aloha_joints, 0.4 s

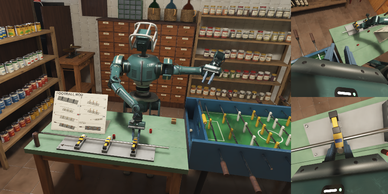R joints 84 -5 -111 46 -99 61 61, 622 25 81, 35 -2 -94, -4 -100 0, 25. L joints 106 88 -68 89 112 -91 154, 430 468 456, 55 -40 -73, -58 -81 0, 32. Torso joints 491. Base. Camera 1702 161 927, -90 -7 -44, -10 99 4
[1.856, 1.528, -1.188, 1.555, 1.963, -1.580, 2.694, 0.29, 1.469, -0.095, -1.930, 0.808, -1.730, 1.058, 1.070, 0.23, 0.491, 0.000, 0.000, 0.000]

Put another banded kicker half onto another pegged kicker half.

[1.856, 1.527, -1.188, 1.555, 1.963, -1.580, 2.694, 0.29, 1.465, -0.092, -1.933, 0.813, -1.735, 1.049, 1.069, 0.00, 0.491, 0.000, 0.000, 0.000]
